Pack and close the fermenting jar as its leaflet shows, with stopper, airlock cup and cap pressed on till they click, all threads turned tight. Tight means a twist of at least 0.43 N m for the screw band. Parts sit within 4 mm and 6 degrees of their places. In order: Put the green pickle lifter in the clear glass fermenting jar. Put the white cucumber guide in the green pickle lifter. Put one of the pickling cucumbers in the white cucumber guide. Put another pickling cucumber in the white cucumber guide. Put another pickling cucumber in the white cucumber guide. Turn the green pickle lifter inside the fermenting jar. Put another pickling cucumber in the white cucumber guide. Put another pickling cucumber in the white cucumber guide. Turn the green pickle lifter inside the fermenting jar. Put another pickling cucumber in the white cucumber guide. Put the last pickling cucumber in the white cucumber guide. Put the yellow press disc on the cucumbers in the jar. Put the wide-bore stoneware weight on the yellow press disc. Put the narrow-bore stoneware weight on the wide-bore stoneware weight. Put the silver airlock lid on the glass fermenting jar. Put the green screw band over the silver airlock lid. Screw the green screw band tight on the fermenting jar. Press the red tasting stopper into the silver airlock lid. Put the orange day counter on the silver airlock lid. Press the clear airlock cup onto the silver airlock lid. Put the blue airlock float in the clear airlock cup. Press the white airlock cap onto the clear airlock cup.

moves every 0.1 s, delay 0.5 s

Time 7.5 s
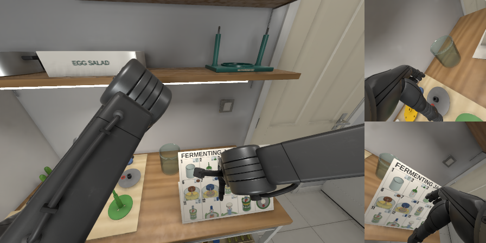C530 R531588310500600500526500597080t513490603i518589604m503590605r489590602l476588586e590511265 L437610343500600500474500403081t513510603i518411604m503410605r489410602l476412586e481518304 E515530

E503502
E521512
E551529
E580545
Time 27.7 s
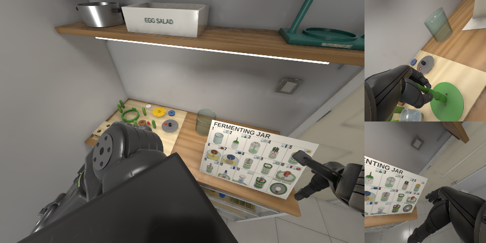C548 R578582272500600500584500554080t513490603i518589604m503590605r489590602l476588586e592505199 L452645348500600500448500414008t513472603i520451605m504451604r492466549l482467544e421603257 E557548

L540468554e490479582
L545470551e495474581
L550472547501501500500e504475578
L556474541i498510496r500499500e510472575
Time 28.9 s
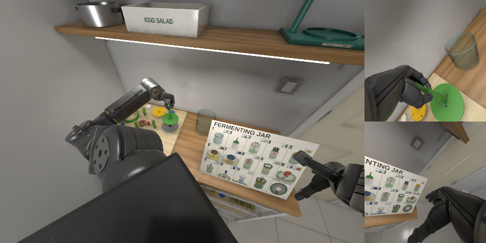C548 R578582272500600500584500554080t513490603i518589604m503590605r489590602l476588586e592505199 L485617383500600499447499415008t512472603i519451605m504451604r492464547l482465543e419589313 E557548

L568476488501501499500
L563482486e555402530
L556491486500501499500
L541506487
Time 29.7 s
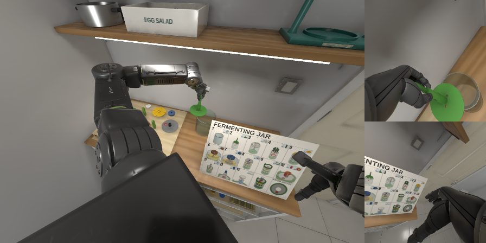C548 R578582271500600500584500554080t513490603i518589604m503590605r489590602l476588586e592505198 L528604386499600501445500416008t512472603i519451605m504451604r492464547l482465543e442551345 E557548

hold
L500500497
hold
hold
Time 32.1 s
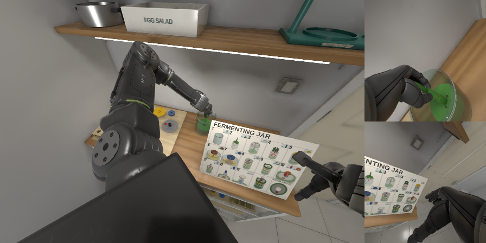C548 R578582271500600500584500554080t513490603i518589604m503590605r489590602l476588586e592504198 L538637383504600503445505417008t512472603i519451605m504451605r492464547l482465543e468543352 E557548

hold
L500502499501500500500e513498500
L500505499e523493498
L500508498e533492497
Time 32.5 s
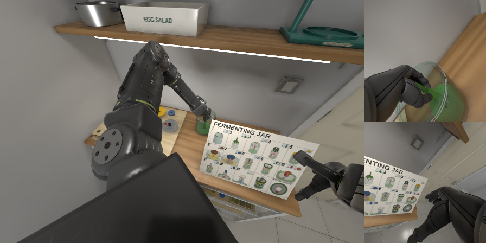C548 R578581271500600500584500554080t513490603i518589604m503590605r489590602l476588586e592504198 L538643383504600503445505417008t512472603i519451605m504451605r492464547l482465543e475542353 E557548

L500508498501500500500e537490495
Le531491495
hold
hold
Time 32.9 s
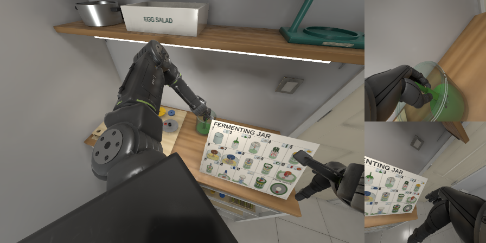C548 R578582271500600500584500554080t513490603i518589604m503590605r489590602l476588586e592504198 L538644383504600504445506417008t512472603i519451605m504451605r492464547l482465543e478542353 E557548

hold
hold
L499500499t502485495i498511496
Lt502489497i499509497m500506498
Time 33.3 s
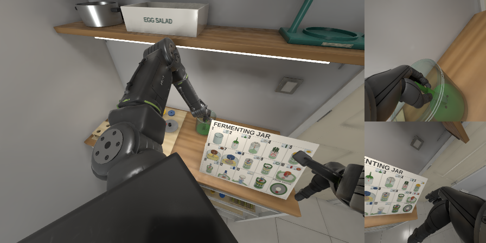C548 R578582271500600500584500554080t513490603i518589604m503590605r489590602l476588586e592504199 L538646383505600505445506417008t512471603i519451605m504451605r492464547l482465543e487539351 E557548

Lt501496499i500503499m500502499
Lt500501500i500499500m500499500
hold
Lt500502500i499498500m500498500
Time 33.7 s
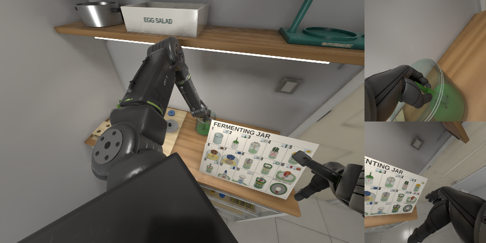C548 R578582272500600500584500554080t513490603i518589604m503590605r489590602l476588586e592504199 L538646383504600505445506417009t512472604i520450605m504451605r492464547l482465543e488539351 E557548

Lt500502500i500498500m500498500
Lt500506500i500493500m500493500r500500501l500500501
Lt500507500i500492499m500493500r500502503l501502502
Lt500505501i500494500m501494501r500502505l500501504
Lr500501503l500501503
L500497499m501499500r500500502
L500488499t501500500i501501500r500500502l500500501
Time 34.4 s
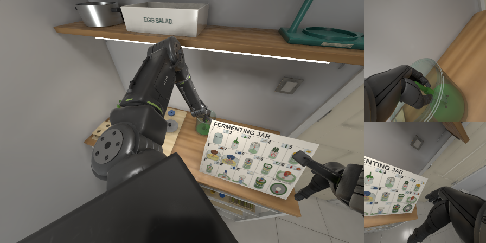C548 R578582272500600500584500554080t513490603i518589604m503590605r489590602l476588586e592504199 L538646383504600505445506417013t512474604i519448605m504449605r492464547l482465543e488539351 E557548

L500475498l500500501
L500460498
L499450498r500500503l501501503e488461490
L499451498
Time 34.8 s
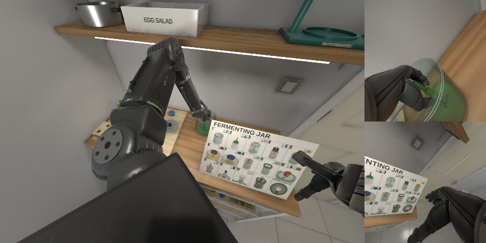C548 R578582271500600500584500554080t513490603i518589604m503590605r489590602l476588586e592504199 L538646383504600505445506417027t512480604i519440605m505441606r492466551l482467546e488539351 E557548

L499458498
L499472499
L500484499
hold
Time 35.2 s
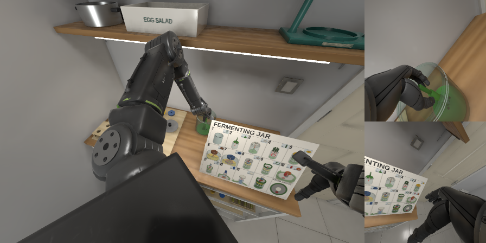C548 R578582271500600500584500554080t513490603i518589604m503590605r489590602l476588586e592504198 L538641383505600505445507417026t513480604i520441605m505441605r492466553l481467547e486534350 E557548

hold
hold
hold
hold
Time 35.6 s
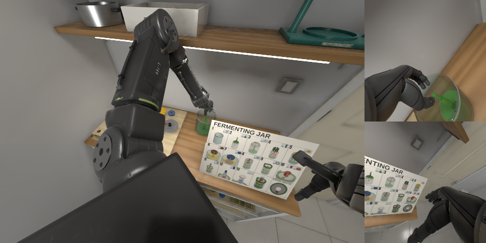C548 R578582272500600500584500554080t513490603i518589604m503590605r489590602l476588586e592504199 L538628383505600505445507417026t513480604i520441605m505441605r492466556l482468550e483523347 E557548

hold
L500499498
hold
hold
L499499498t506516501i498492501m498504501r499501496l500500497
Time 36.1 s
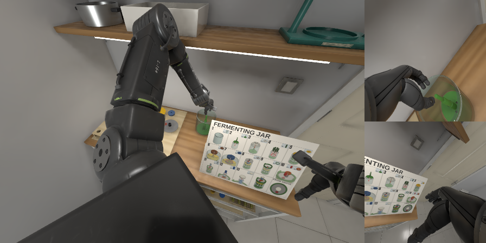C548 R578582271500600500584500554080t513490603i518589604m503590605r489590602l476588586e592504199 L538626383504600505445506417026t513480604i520441605m505441605r492466556l482468550e483522346 E557548

Lt506513502i498491501m498508497
Lt505518500i498491500m499508497l500500497
Lt505519498i499491500m500508497r500501497l500501498
Lt505519497i500491500m501507497r500501497
Lt506515496i501492499m500507496
Lt507513495i501492499m500507496
Lt505513494i501492499m500507496
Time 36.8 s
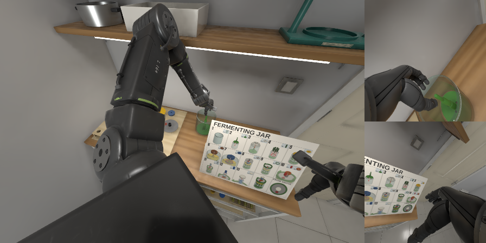C548 R578582271500600500584500554080t513490603i518589604m503590605r489590602l476588586e592504199 L538626383504600505445506417039t518492606i519434606m503447604r491467552l482468547e483522346 E557548

Lt502511495i501492499m500507496
Lt500509495i501492498m500506495
Lt500507496i500492498m500506495
Li500492498m500506495
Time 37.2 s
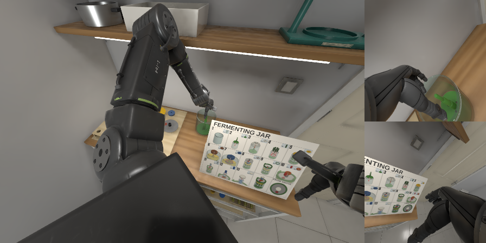C548 R578582271500600500584500554080t513490603i518589604m503590605r489590602l476588586e592504199 L538626383504600505445506417058t523511603i518425606m504454600r491468550l482468546e483522346 E557548

Li500492497m499506494
Li501492497m500505495
Li501492496m500505494
Li501492496m501505494e489507504
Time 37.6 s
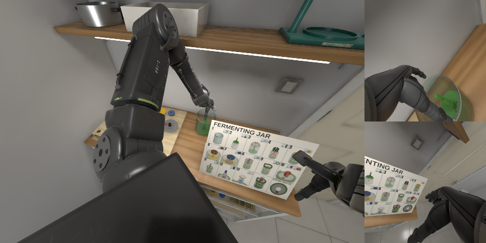C548 R578582271500600500584500554080t513490603i518589604m503590605r489590602l476588586e592504199 L538626383504600505445506417071t527523598i520416604m504463595r491468550l482469546e483522346 E557548

Li500493496m501505494e475516508
Li500493496m501504494e463525511
L500499498i501494496m500504494e457534512
Li501494496m500503494e455539510
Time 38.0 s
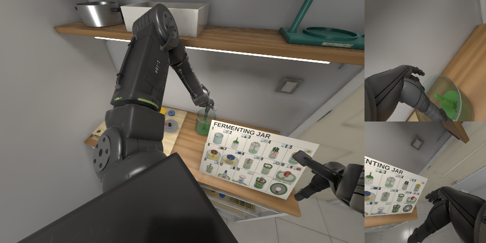C548 R578582271500600500584500554080t513490603i518589604m503590605r489590602l476588586e592504199 L538626383504600505445506417075t528525596i520404601m504470588r491468550l482469546e483522346 E557548

Li501495496e457544508
Li500495496m500501496e460546505
Le464544502
Li500496496m500500498e471539500
